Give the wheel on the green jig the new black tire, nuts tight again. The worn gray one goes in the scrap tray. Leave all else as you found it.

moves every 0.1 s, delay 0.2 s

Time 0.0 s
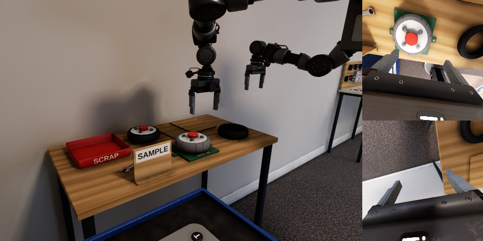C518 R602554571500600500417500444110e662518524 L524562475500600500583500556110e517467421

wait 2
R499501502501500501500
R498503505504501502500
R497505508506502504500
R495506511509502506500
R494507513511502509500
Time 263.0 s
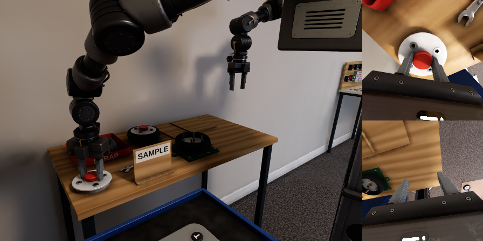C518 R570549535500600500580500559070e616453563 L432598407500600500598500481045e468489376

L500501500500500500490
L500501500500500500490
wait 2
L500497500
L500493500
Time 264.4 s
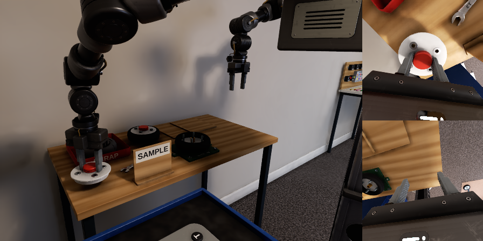C518 R570549535500600500580500559070e616453563 L432590407500600500598500481044e465483372

hold
hold
L500490500
L500480500
L500468500
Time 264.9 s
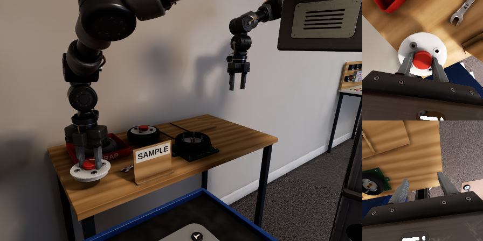C518 R570549535500600500580500559070e616453563 L432588407500600500598500481044e465481371

L501463500e495474487
L503459501500501500500e495471487
L507459505500502500500
L516466512500504500500
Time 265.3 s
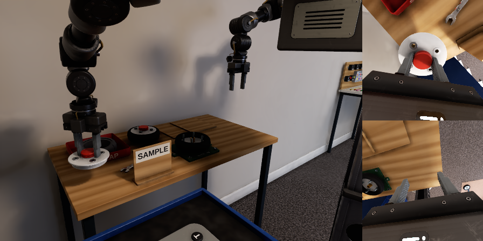C518 R570549535500600500580500559070e616453563 L432576407500600500598500481044e463475366

L524473520500506499500
L532485526500508499500
L536492531500509500500
L539499531500510500500
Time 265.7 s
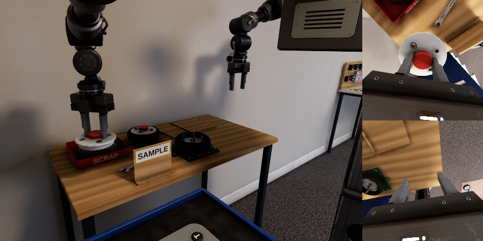C518 R570549535500600500580500559070e616453563 L439564412500600500597500475044e462466363

L539499532500510500500e500499522
L539500531500510499500
L539499531500510500500
L540499531500510500500
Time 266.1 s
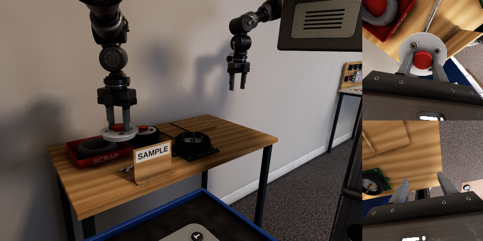C518 R570549535500600500580500559070e616453563 L454563425500600500593500463044e462466370

L539499532500510500500
L539499532500510499500
L539499532500510499500
L539499531500510500500e508502535
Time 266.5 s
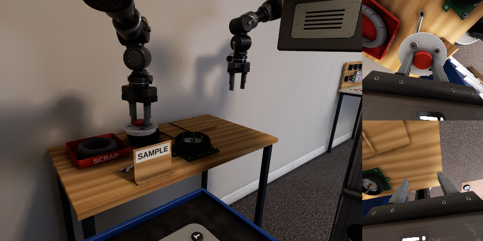C518 R570549535500600500580500559070e616453563 L469563437500600500587500451044e463467381

L539499532500510500500e510500538
L538499531500510500500
L538499531500510500500
L539499531500510500500
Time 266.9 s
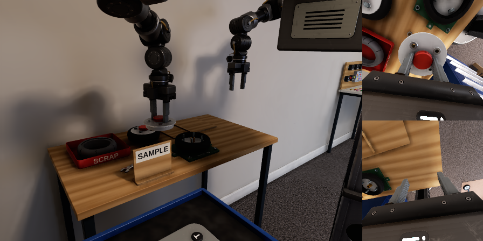C518 R570549535500600500580500559070e616453563 L482563447500600500580500441044e466468395

L538499531500510500500
L539499531500509500500e521496542
L538500530500509500500e522490541
L534502527501509500500e522493537
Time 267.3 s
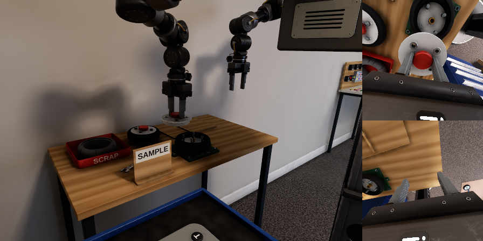C518 R570549535500600500580500559070e616453563 L498563461500600500571500429044e472470410

L528507523501508500500
L520514516500505500500
L512521509500503500500
L505526503
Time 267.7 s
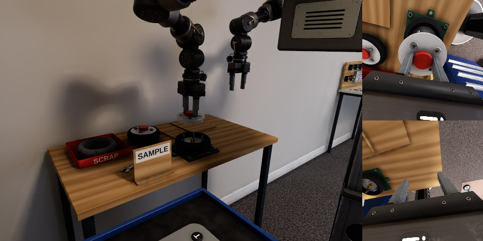C518 R570549535500600500580500559070e616453563 L511565471500600500562500422044e481468424

L501528501
L500524500e505521498
L500518500
L500510500
